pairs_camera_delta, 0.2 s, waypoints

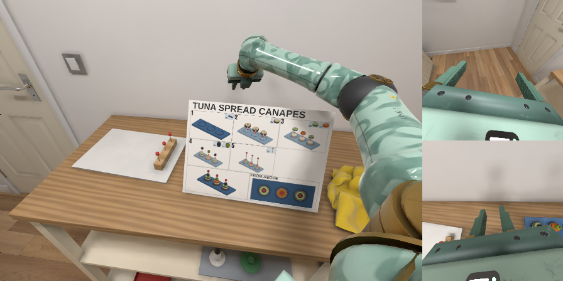R 105 -207 740, -6 17 98, 99 -7 8, 28. L -588 330 -82, -81 9 58, 49 -43 76, 110. Base. Head -38 38. Camera 534, 0 -79 -61

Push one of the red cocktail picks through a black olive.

R: position x=+0 y=+0 z=+0 | L: position x=+1 y=+0 z=+0 rotation rx=+0.0 ry=+0.0 rz=+0.0 | base forward=+25 left=+30 turn_left=+0.1 | head pan=+0.3 tilt=+0.0
